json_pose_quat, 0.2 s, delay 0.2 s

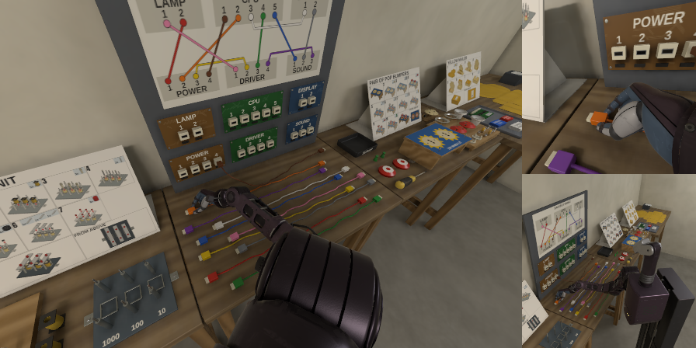R 502 -401 883, 49 54 -68, 77 -64 5, 7, tips 14 25 104, 14 51 105, 6 37 53, -8 34 48, -18 34 43. Base. Head -65 43. Camera 86 -79 1495, 31 -66 -68, -90 -43 0
{"arm": {"position": [0.502, -0.401, 0.883], "rotation": [0.148, -0.826, -0.398, -0.370], "gripper": 0.007, "thumb": [0.014, 0.025, 0.104], "index": [0.014, 0.051, 0.105], "middle": [0.006, 0.037, 0.053], "ring": [-0.008, 0.034, 0.048], "little": [-0.018, 0.034, 0.043]}, "base": [0.000, 0.000, 0.000], "head": [-1.129, 0.752]}

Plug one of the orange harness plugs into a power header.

{"arm": {"position": [0.500, -0.404, 0.913], "rotation": [0.106, -0.870, -0.292, -0.383], "gripper": 0.000, "thumb": [0.014, 0.037, 0.101], "index": [0.015, 0.040, 0.101], "middle": [0.006, 0.038, 0.053], "ring": [-0.009, 0.035, 0.047], "little": [-0.018, 0.035, 0.043]}, "head": [-1.127, 0.752]}
